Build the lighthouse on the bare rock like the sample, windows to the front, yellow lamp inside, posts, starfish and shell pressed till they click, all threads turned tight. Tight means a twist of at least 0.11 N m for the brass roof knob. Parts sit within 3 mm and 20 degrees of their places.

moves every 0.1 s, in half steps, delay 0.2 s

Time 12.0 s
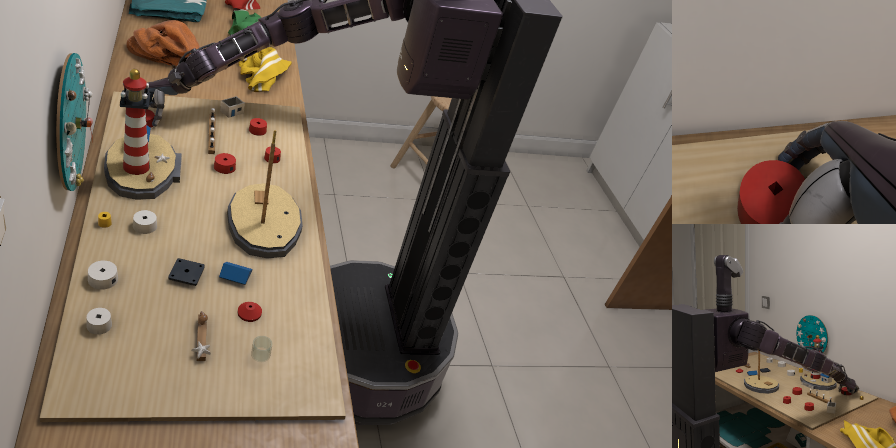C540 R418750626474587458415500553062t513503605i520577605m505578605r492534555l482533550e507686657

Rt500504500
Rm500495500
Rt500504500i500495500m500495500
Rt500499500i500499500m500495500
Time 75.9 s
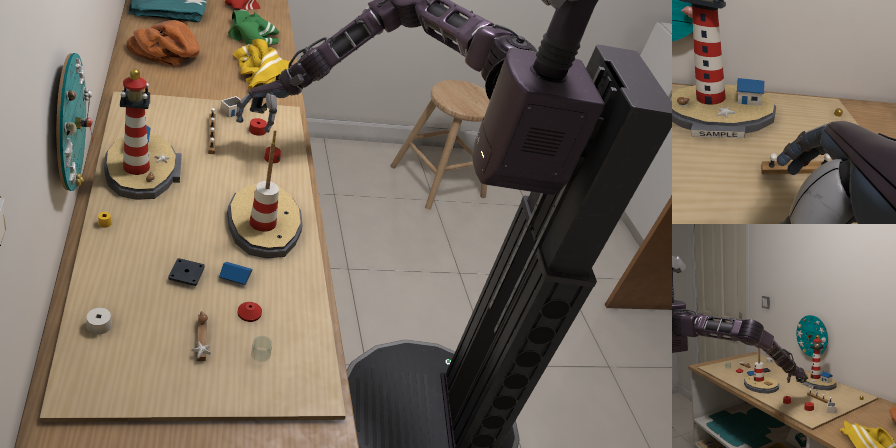C540 R484730606484587454406500534059t512504605i520575605m505575605r492533556l482532550e563653638

B509464525
B507469522
B506474518
B505479514
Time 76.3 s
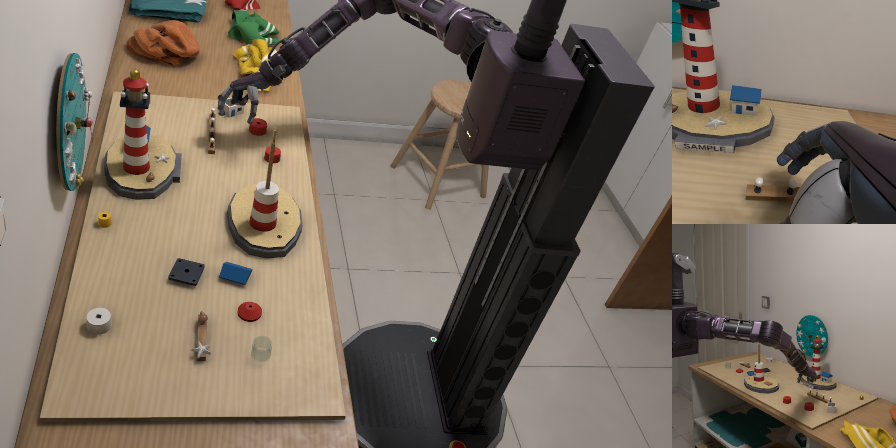C540 R475730610487587453404500527059t512504605i520575605m505575605r492533556l482532550e553653647

B504485510
B503490507
hold
hold
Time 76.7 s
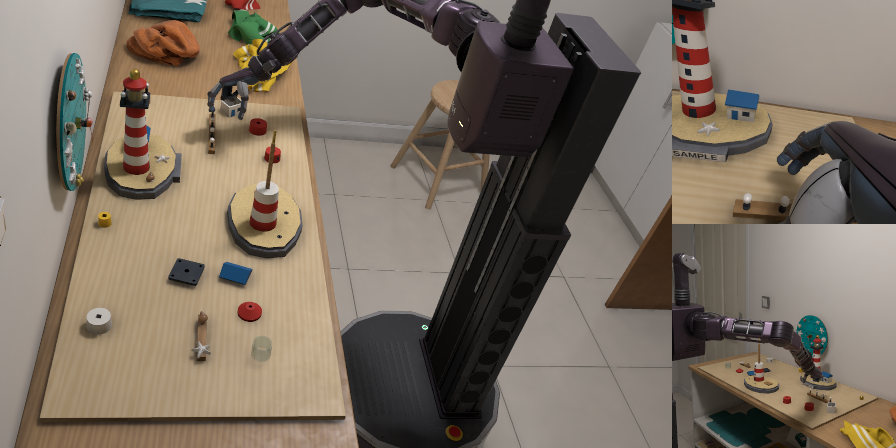C540 R469730613489587453403500522059t512504605i520575605m505575605r492533556l482532550e546653653

hold
hold
hold
hold
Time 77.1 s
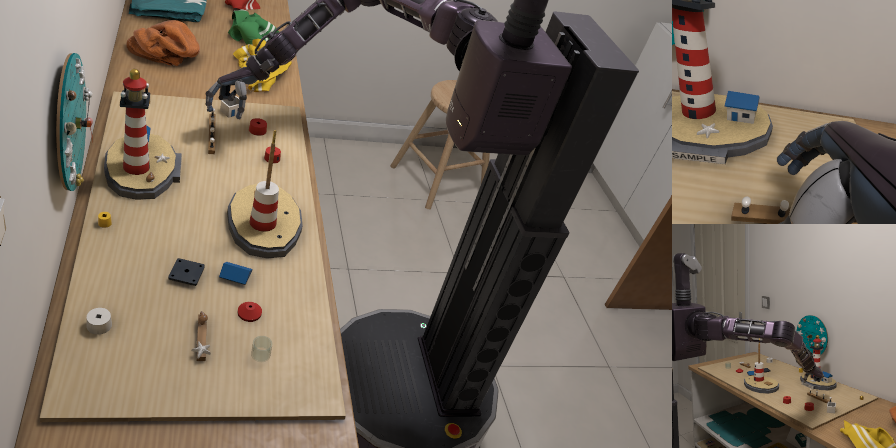C540 R469729612489588453402500522059t512504605i520575605m505575605r492533556l482532550e545653654

hold
hold
R506502506500494500500
R513506516500488500500
R515508524500484500500
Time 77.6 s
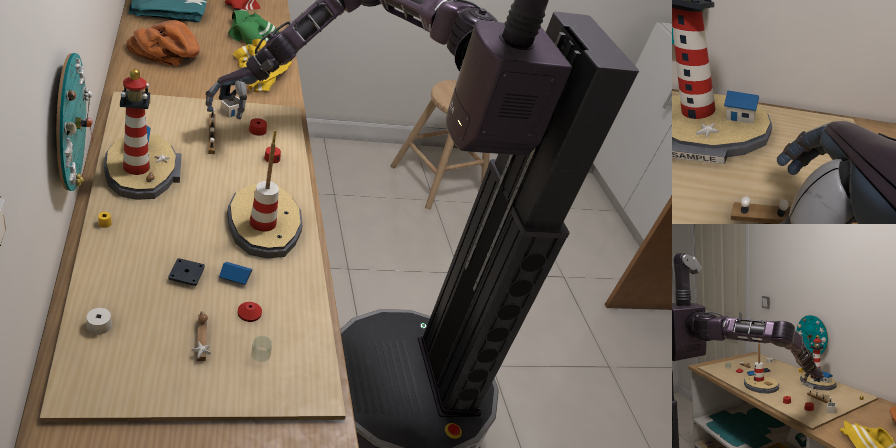C540 R469730613489587453402500522059t512504605i520575605m505575605r492533556l482532550e545653654

R516508525500484500500
R516506525498482501500
R516506525499482503500e501496502
R522510534500476500500e510512512
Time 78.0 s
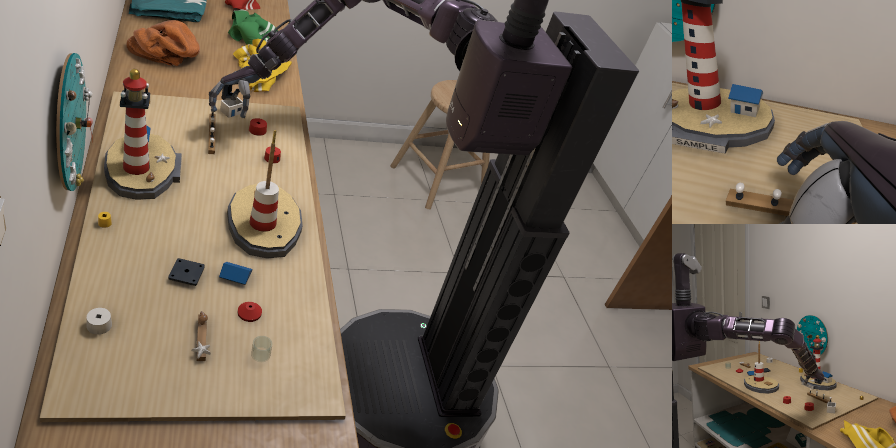C540 R471731617495587452401500511059t512504605i520575605m505575605r492533556l482532550e544650653

R532518549500468500500
R538524559501460497500
R540524562500458500500e520550516
R536522560500458500500e523558514
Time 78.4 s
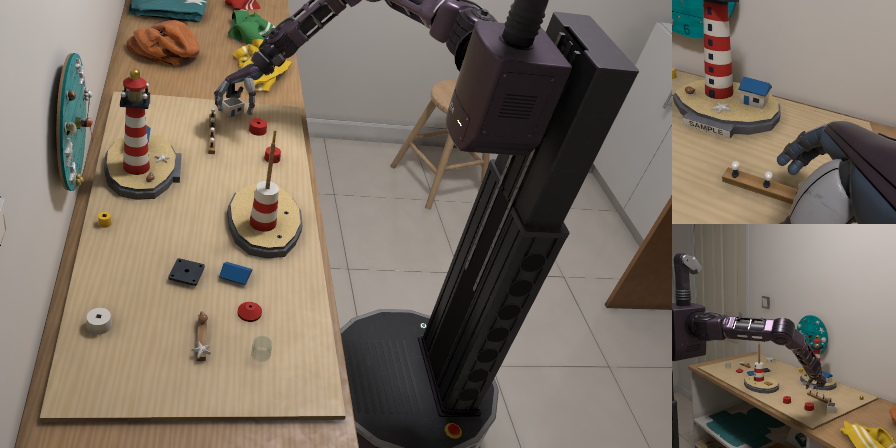C540 R475733624501587451400499496059t512504605i520575605m505575605r492533556l482532550e546652655

R539522563500460500500e515560505
R533516550499466498500e499548491
R523512532499476498500e495538489
R514506515500486500500
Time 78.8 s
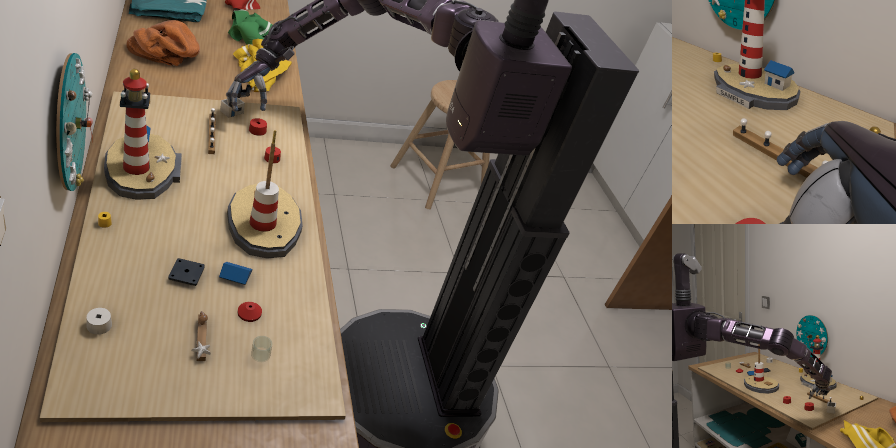C540 R484739638517587453406500466059t512504605i520575605m505575605r492533556l482532550e549663656

hold
hold
R501498497
hold
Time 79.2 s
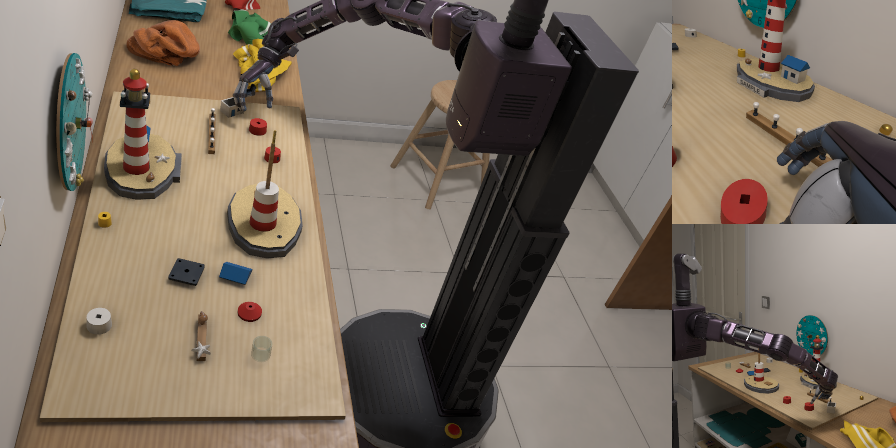C540 R486740641521587455409500458059t512504605i520575605m505575605r492533556l482532550e549666656

hold
R507508488
R510518479
R515532469
R516540466
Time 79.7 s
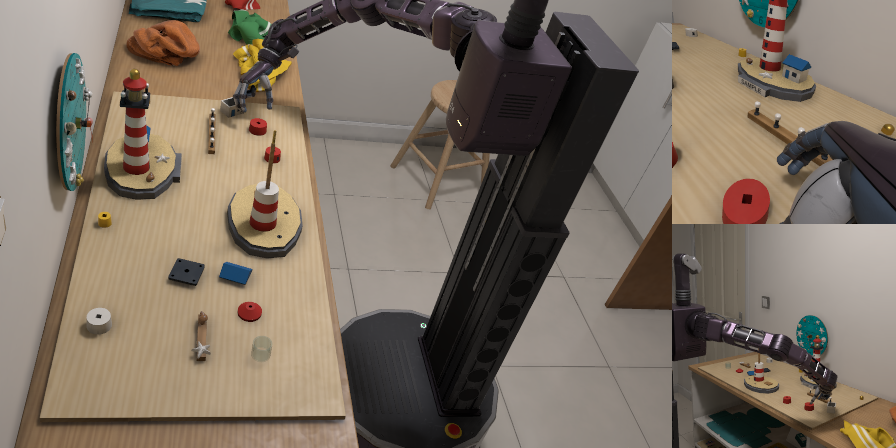C540 R487742640521587455409500458059t512504605i520575605m505575605r492533556l482532550e549667656

R514540474t500505500i500498500m500497500r500500499
R507532486t500503500i500497500r500501500
R502516496t500504500i500498500
Rt500499500i500501500
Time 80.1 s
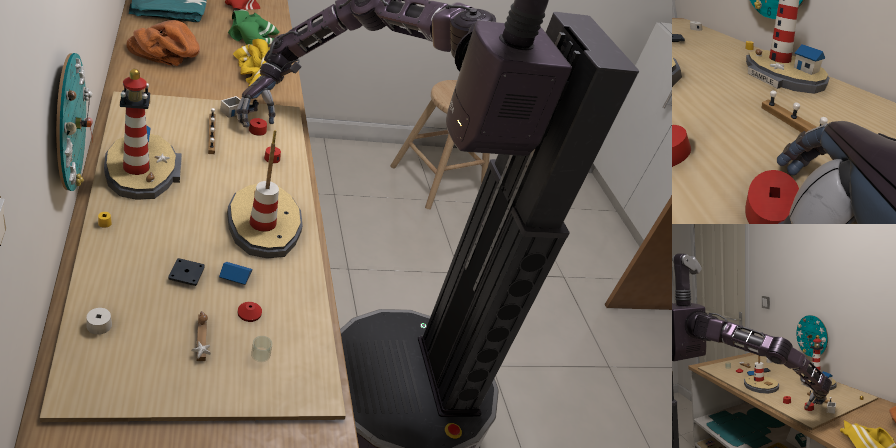C540 R489749635521587455409500458055t512506605i520574605m505574605r492534555l482532550e550669655

Rt500499500i500499500
Rt500504500i500496500m500495500r500499500
hold
Ri500496500m500495500
Rt500504500i500495500m500495500
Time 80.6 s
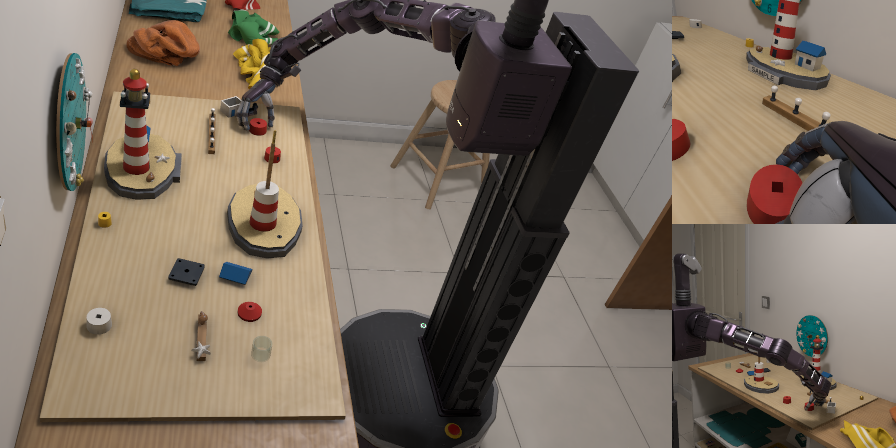C540 R489750635521587455409500458052t512507605i520571605m505571605r492534556l482532550e549671654

Rt500504500i500495500m500495500
Rt500499500i500495500m500499500
Ri500497500
Rt500505499m500497499
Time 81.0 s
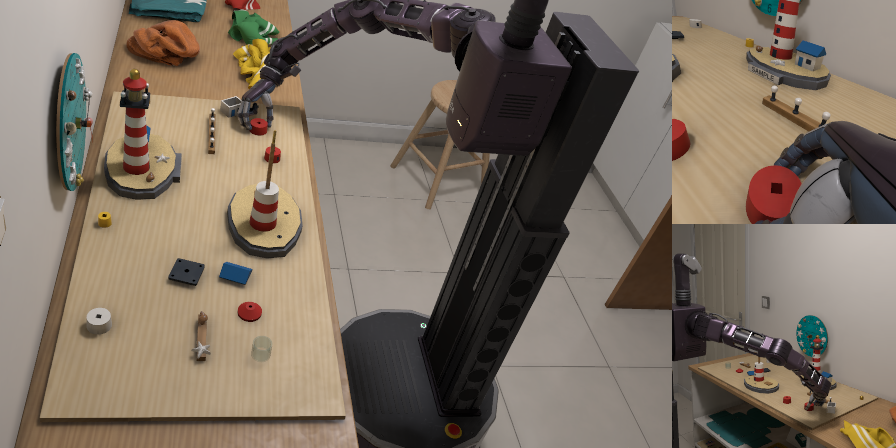C540 R489750635521587455409500458042t513511605i520565606m505566606r492533556l482532550e549671654

Rt501511499i499497500m500495499r500500498l501501498
Rt501514498i499496499m500494498
Ri499495499r500500497
Rt501513499i500493499m500492499l500500498
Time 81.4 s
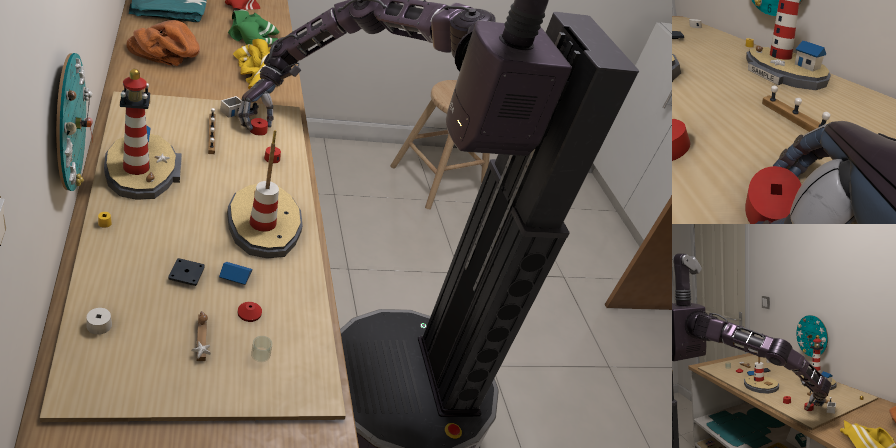C540 R489750635521587455409500458041t513511604i520565606m505565605r492533555l482533549e549671654

Rr500500498
Rr500500498l500500498
hold
Rt500514498m500493498r500500498l500501498
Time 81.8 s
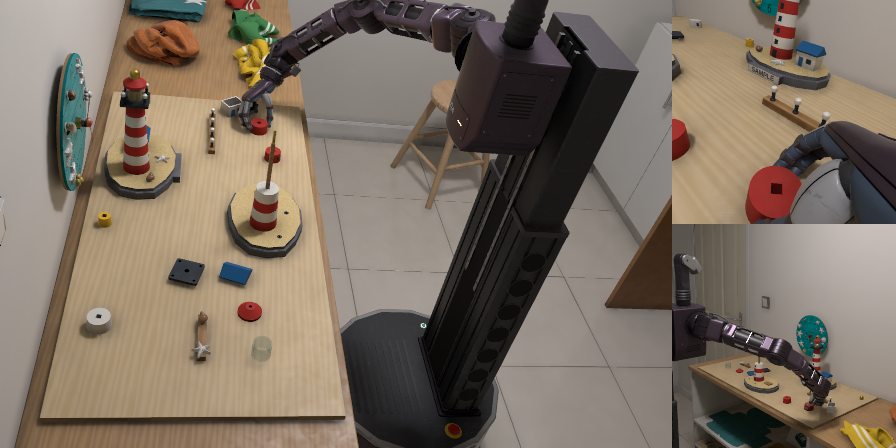C540 R489750635521587455409500458040t513512605i520564606m505564606r492533552l482533546e549671654

R501494497
R501486497r500500498l500501498
R502472499
R502456499
R502454499t501513498i499494499r500501499l500501499
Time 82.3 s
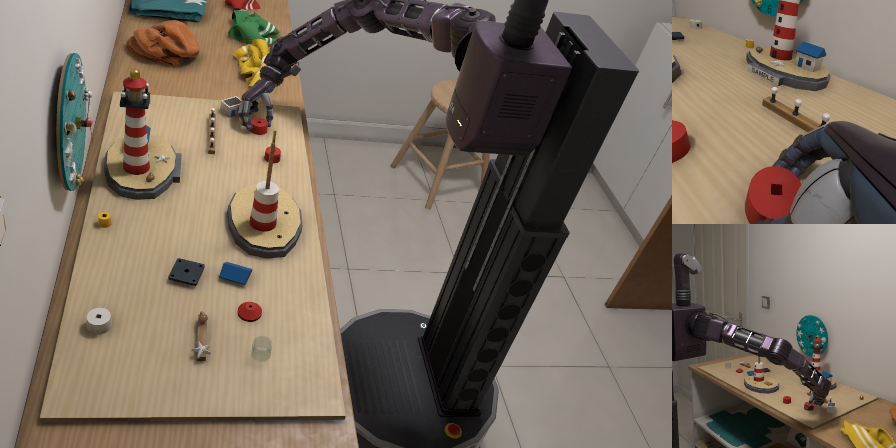C540 R489749635521587455409500458040t512512605i520564606m505564606r492533550l482534544e549670655

R502460499
R502476499
R502488499
Rt502514498r499501499
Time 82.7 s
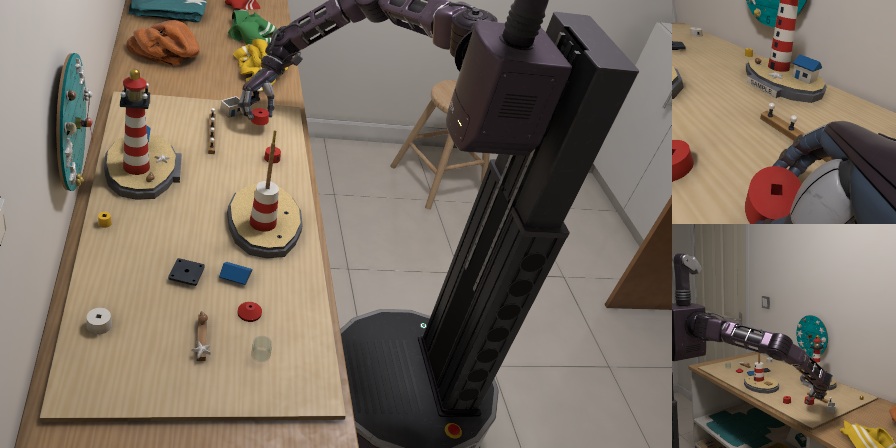C540 R489742635521587455409500458040t512512605i520564605m505564606r492534548l482535543e551664658

hold
R501498497
hold
hold
